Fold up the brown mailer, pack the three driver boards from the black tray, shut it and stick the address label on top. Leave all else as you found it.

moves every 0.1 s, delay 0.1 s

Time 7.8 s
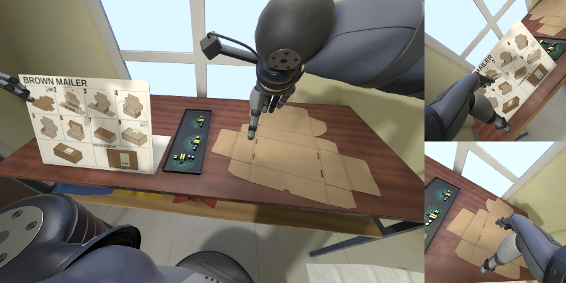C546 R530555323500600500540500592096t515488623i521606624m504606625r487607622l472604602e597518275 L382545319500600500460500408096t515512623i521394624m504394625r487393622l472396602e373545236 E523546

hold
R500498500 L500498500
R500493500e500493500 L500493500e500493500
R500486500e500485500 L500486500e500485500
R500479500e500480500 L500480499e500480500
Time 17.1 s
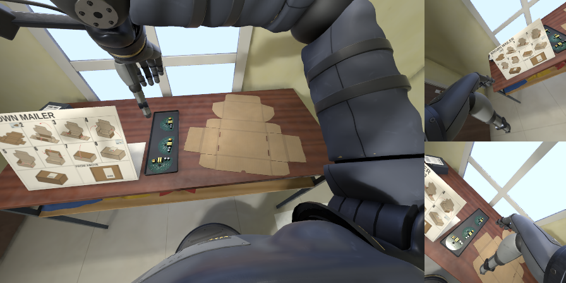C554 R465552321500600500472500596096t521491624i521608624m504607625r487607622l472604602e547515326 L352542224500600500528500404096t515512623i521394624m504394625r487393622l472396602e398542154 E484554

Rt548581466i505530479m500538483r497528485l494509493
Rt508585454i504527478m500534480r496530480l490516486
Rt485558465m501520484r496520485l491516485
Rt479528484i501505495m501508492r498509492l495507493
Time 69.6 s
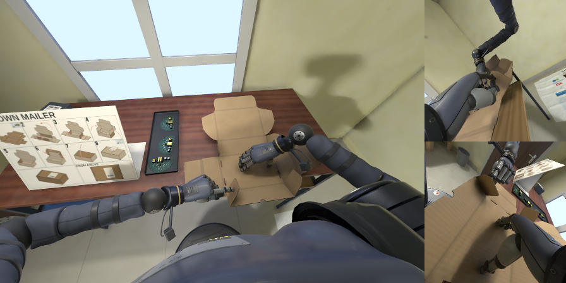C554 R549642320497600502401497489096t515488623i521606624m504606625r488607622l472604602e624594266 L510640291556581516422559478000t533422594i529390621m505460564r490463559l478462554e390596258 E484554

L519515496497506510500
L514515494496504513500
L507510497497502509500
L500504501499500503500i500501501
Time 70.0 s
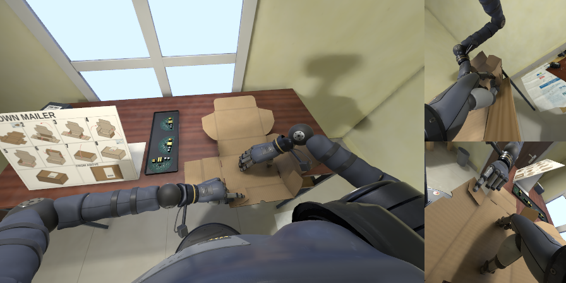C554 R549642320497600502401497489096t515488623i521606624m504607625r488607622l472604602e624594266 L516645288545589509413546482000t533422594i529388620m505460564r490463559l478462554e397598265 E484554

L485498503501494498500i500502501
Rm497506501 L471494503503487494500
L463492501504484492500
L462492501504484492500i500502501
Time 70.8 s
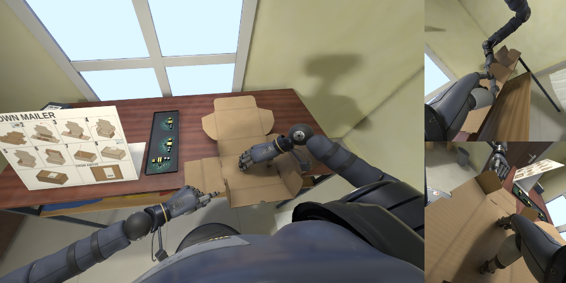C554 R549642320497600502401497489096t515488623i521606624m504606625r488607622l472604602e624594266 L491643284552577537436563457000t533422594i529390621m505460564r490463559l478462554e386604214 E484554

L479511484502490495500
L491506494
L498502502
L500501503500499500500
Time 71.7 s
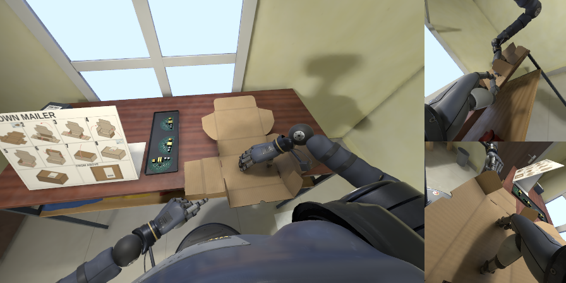C554 R549642320496600502401497489096t515488623i521606624m504606625r488607622l472604602e624594266 L486645280551574543443567452000t533422594i529390621m505460564r490463559l478462554e388603200 E484554

L499501504
L499502505
hold
hold
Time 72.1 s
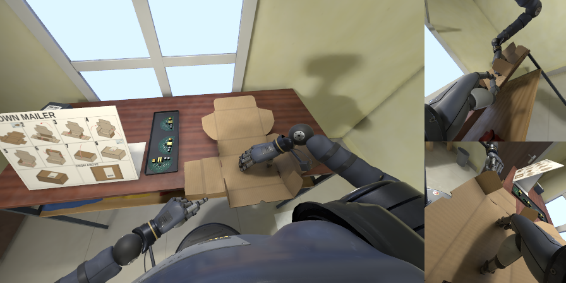C554 R549642320497600502401497489096t515488623i521606624m504607625r488607622l472604602e624594266 L486646280551574543443567452000t533422594i529390621m505460564r490463559l478462554e388604201 E484554

hold
hold
Rm496506500
hold
hold
Rt502504500
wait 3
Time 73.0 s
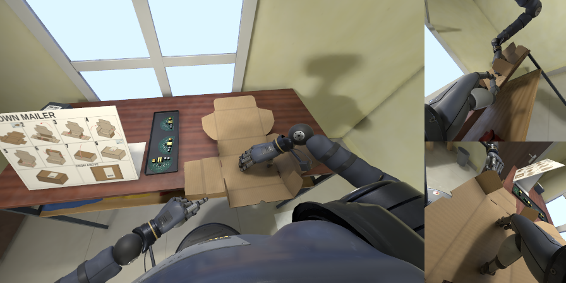C554 R549642320497600502401497489096t515488622i521606624m504607625r488607622l472604602e624594266 L486646280551574543443567452000t533422594i529390621m505460564r490463559l478462554e388604201 E484554

hold
Rt502504501
hold
hold
Rm496505501
hold
hold
hold
hold
Rm496505501
hold
hold
Rm495504501
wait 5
L502520501501493499500
L505538500501487498500
Rm496504502 L506541502501486498500
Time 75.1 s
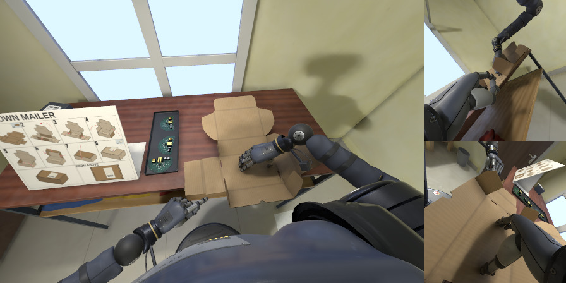C554 R549642320497600501401497488096t515487622i521606624m504606625r488607622l472604602e624594265 L487651280549573547447568449000t533422594i529390621m505460564r490463559l478462554e397609193 E484554

L506533511501488499500
L505520523500493500500
L504505530
L502489523499500501500
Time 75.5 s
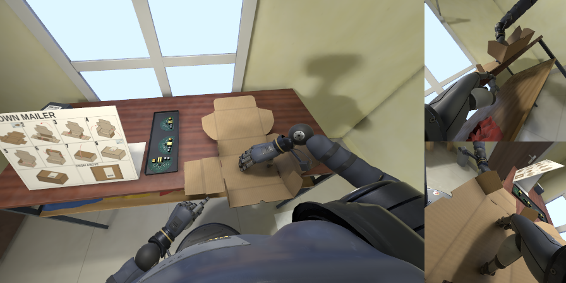C554 R549642320496600502401497488096t515488622i521606624m504607626r488607622l472604602e624594266 L488662287543572555456570444000t533422594i529390621m505460564r490463559l478462554e409617193 E484554

Rm496504501 L500477511497502501500
L500471507495506503500
L501470510492509504500i499499500
Rm497504500 L503471514491512505500i499498499
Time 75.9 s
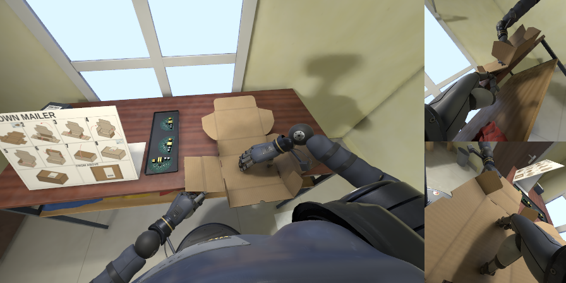C554 R549642320496600502401497489096t515488622i521606624m504607626r488607622l472604602e624594266 L489652291543576549450565443000t533422594i530392622m505460564r490463559l478462554e401615201 E484554

L505474515491513505500i499497499
L507479516492514506500e474485561
L510482516493514506500i499497499e481483563
L513484517493514507500e488481565
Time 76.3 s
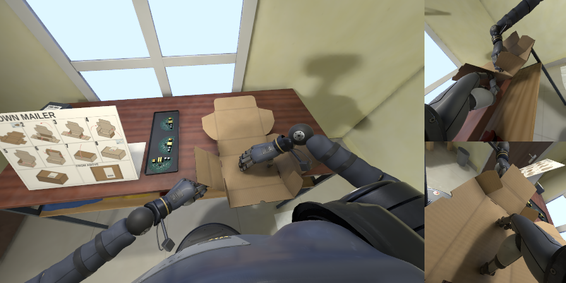C554 R549642320497600502401497489096t515487622i521606624m504607625r488607622l472604602e624594266 L492642296544584531434553448000t533422594i528392622m505460564r490463559l478462554e390608226 E484554

L515487519493514507500i500496499e496481564
L518491520494515506500
L521495520496515506500i501495498
L523500520497514506500
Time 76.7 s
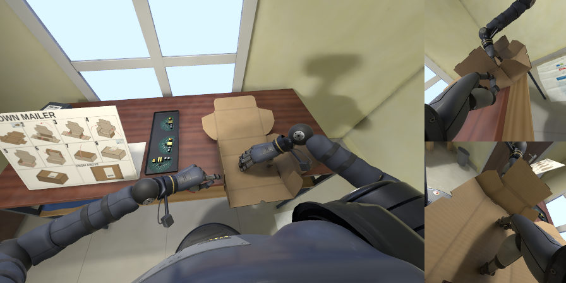C554 R549642320497600502401497489096t515487622i521606624m504607625r488607622l472604602e624594266 L499637302540591514418542460000t533422594i528392622m505460564r490463559l478462554e390600253 E484554

Rm496504502 L523503518497512505500
L515503512498507503500i500494498
L503501506i500494498
Rt501504501 L483490500500501503500
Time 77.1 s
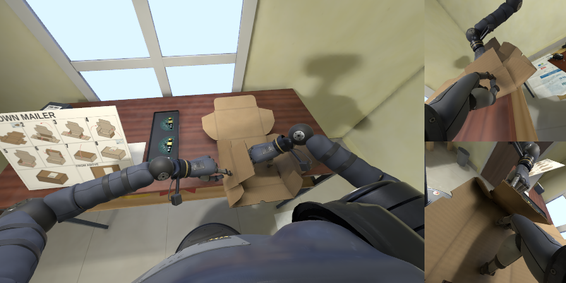C554 R549642320497600501401497489096t515488622i521606624m504607625r488607622l472604602e624594265 L506638306535593506411536471000t533422594i529389621m505460564r490463559l478462554e395596265 E484554

L465479497500502506500i500496498
Rm496503501 L458473496499503507500i501499499
L460470497499503507500
L469464500499503507500i500502501
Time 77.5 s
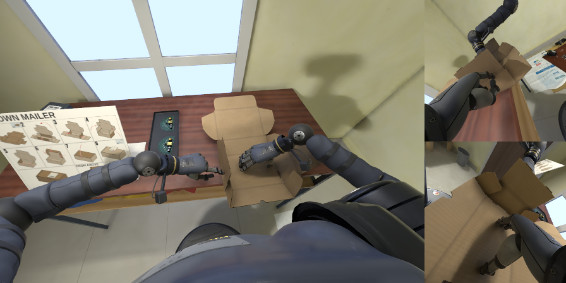C554 R549642320496600502401497489096t515487622i521606624m504606625r488607622l472604602e624594266 L492628304528596505408528474000t533422594i529386620m505460564r490463559l478462554e384584261 E484554

Rm496504501 L477457503499503507500i500503501
L484453506499503507500i500503501e492465510
L491454509499502508500i500502501
L507466519498502507500
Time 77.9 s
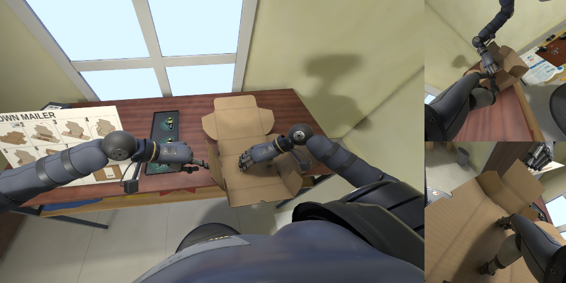C554 R549642320497600502401497489096t515487622i521606624m504606625r488607622l472604602e624594266 L482609305518598504404518478000t533422594i529389621m505460564r490463559l478462554e380570265 E484554

L524482529498502506500
Rt502504501 L535495535498502506500
L539501536499501505500
L540504536499501504500
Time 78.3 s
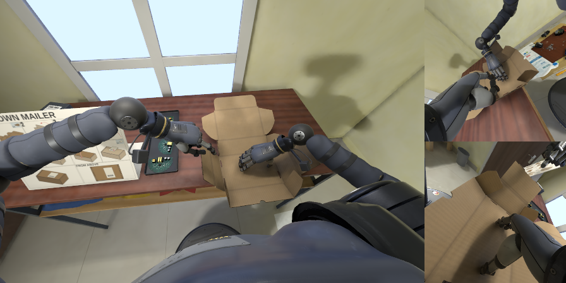C554 R549642320497600501401497489096t515487622i521606624m504606625r488607622l472604602e624594266 L493601316508600502402508481000t533422594i529390621m505460564r490463559l478462554e395566283 E484554

L539505535499501504500e546492534
L539505535500501505500
Rt502504501 L536504533500501504500
Rm497504501 L523503522
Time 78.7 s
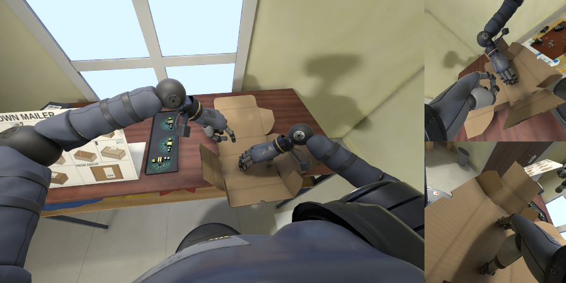C554 R549642320497600502401497489096t515488622i521606624m504606625r488607622l472604602e624594266 L510603330501600500402501483000t533422594i529390621m505460564r490463559l478462554e416563297 E484554

hold
hold
hold
Rt502504501 L499502503500500500500
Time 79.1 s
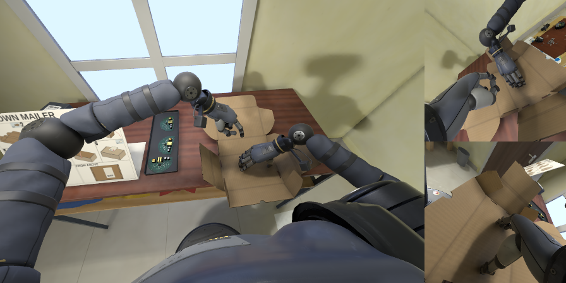C554 R549642320497600502401497489096t515488622i521606624m504607625r488607622l472604602e624594266 L514603333500600500401500483000t533422594i529390621m505460564r490463559l478462554e418563298 E484554

hold
hold
Rt503504501
Lt500505507i499501501m500501504
Lt497524522i496502502m500500522r500503512l501502503
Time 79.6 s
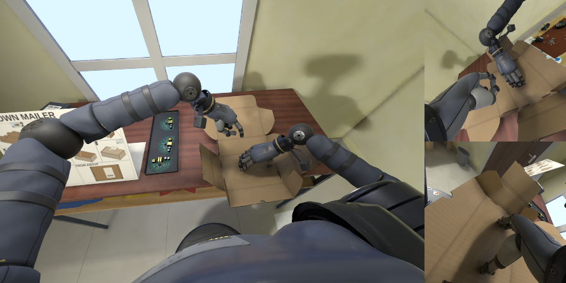C554 R549642320497600502401497489096t515488622i521606624m504607625r488607622l472604602e624594266 L513603333500600500401500483000t533423596i529390622m505460565r490463559l478462554e418563297 E484554

Lt491560531i494503502m499477550r499493542l502504523
Lt487574522i494504502m499446554r497458560l498484548
Lt487559507i496503501m499438534r497433546l493444546
Lt490535496m500458509r497446519l492437523
